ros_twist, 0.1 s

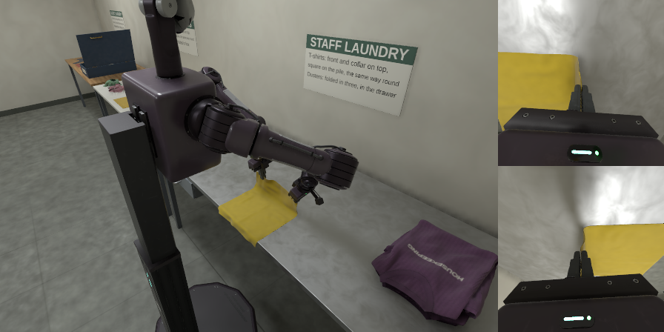R 482 -110 896, 15 42 -89, -99 1 -16, 2. L 481 122 897, 16 0 -99, 99 -1 16, 2. Base. Camera -244 -774 1693, 49 69 -54, 80 -60 -4

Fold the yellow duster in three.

right_twist: {linear: {x: -0.072, y: 0.004, z: -0.005}, angular: {x: 0.01, y: -0.31, z: -0.01}}
right_gripper: {position: 0.003}
left_twist: {linear: {x: -0.072, y: -0.003, z: -0.008}, angular: {x: 0.02, y: -0.26, z: 0.04}}
left_gripper: {position: 0.004}
cmd_vel: {linear: {x: 0.000, y: 0.000}, angular: {z: 0.00}}
